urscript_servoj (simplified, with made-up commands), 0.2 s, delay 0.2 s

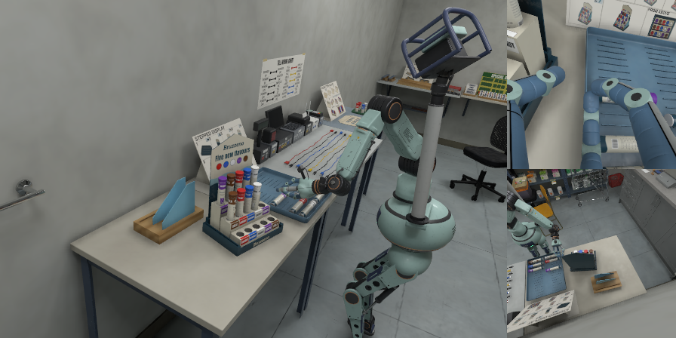R joints -61 38 110 -100 63 -105, 429 391 135, 90 -10 -43, -23 -94 -27, 22, tips 0 -40 147, 7 4 147, -7 4 147. Torso joints 278. Base. Camera -80 1707 853, 41 -81 -41, -86 -49 11
servoj([-1.0647, 0.6590, 1.9204, -1.7416, 1.0968, -1.8399])
rq_move(216)
set_thumb([0.000, -0.040, 0.147])
set_index([0.007, 0.004, 0.147])
set_middle([-0.007, 0.004, 0.147])
set_torso([0.278])
set_base([0.000, 0.000, 0.0000])

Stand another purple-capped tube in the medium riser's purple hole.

servoj([-0.9065, 0.4944, 1.9618, -1.2360, 0.8724, -2.0072])
rq_move(217)
set_index([0.007, 0.003, 0.146])
